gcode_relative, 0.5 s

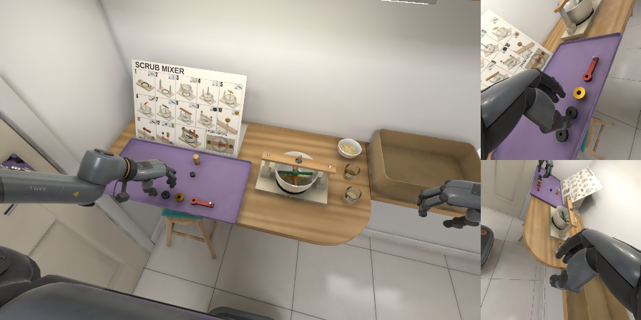R 445 -400 184, 0 -1 -100, 47 88 -1, 35, tips 17 21 123, 26 72 125, 6 73 124, -13 41 67. L 450 335 60, -1 0 -100, -79 62 1, 39, tips 17 -19 124, 26 -75 124, 6 -75 125, -13 -40 67. Base. Head 11 53. Camera 123 14 711, 59 12 -80, 20 -98 0

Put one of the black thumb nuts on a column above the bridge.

T1 G91 G1 X0.0 Y0.0 Z0.0 A0.0 B0.0 C0.0 S35.1
T2 G91 G1 X0.5 Y-0.6 Z-32.2 A0.5 B0.1 C-0.1 S39.5
